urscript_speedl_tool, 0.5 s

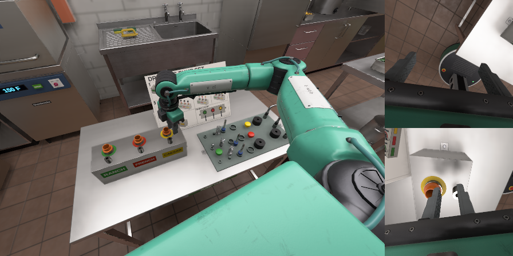R -80 479 422, 0 100 0, 61 0 -79, 28. L -528 374 93, 0 100 0, 74 0 67, 110. Base. Head -27 48. Camera 649, 0 75 66, 100 0 0

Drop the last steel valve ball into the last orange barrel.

speedl(in_tool([0.184, 0.099, 0.079, 0.01, -0.01, -0.37]), a=5) # right
rq_move(184) # right
speedl(in_tool([0.000, 0.001, 0.000, 0.00, 0.00, 0.00]), a=5) # left
rq_move(0) # left
set_base([0.000, 0.000, 0.000])
set_head([0.00, 0.00])
